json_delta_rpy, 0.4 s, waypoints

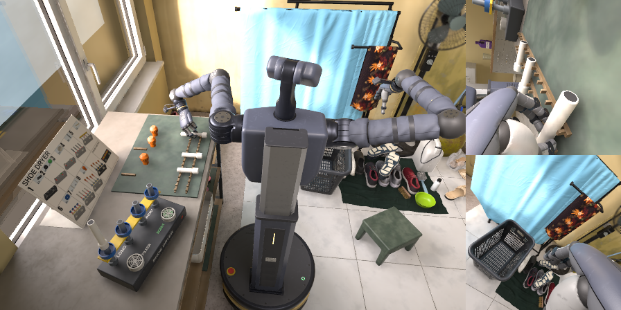R 411 -460 261, 0 0 -100, 100 0 0, 96, tips 15 -12 123, 21 106 124, 4 106 125, -13 107 122, -28 104 102. L 385 427 34, 1 -59 -81, 100 1 0, 17, tips 15 -30 124, 24 -62 125, 6 -62 125, -10 -40 64, -21 -39 58. Base. Camera -861 76 1113, 71 9 -70, 11 -99 -1

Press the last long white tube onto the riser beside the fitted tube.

{"right": {"position": {"x": -0.1, "y": 0.0, "z": 0.1}}, "left": {"position": {"x": -9.3, "y": 3.1, "z": 32.2}, "rotation": {"roll": 0.0, "pitch": 0.0, "yaw": -0.5}, "grip": 0.02, "thumb": {"thumb_x": 0.9, "thumb_y": -12.4, "thumb_z": -3.5}, "index": {"index_x": -0.8, "index_y": 6.0, "index_z": -1.8}, "middle": {"middle_x": -0.2, "middle_y": 6.0, "middle_z": -2.5}, "ring": {"ring_x": 0.0, "ring_y": 0.0, "ring_z": -4.2}, "little": {"little_x": 0.8, "little_y": -0.6, "little_z": -3.5}}, "base": {"forward": 0.2, "left": 0.0, "turn_left": 0.0}}
